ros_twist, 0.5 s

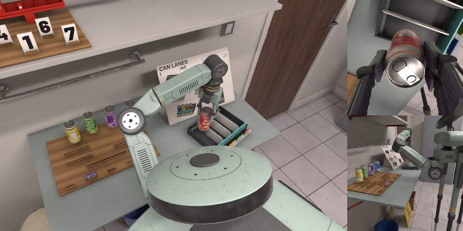R 432 -411 175, 0 1 -100, -96 -28 0, 50. Base. Camera 20 252 948, 47 -51 -72, -71 -71 4

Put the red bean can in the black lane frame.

twist: {linear: {x: -0.081, y: -0.201, z: -0.005}, angular: {x: 0.01, y: 0.01, z: 0.69}}
gripper: {position: 0.042}
cmd_vel: {linear: {x: 0.000, y: 0.000}, angular: {z: 0.000}}
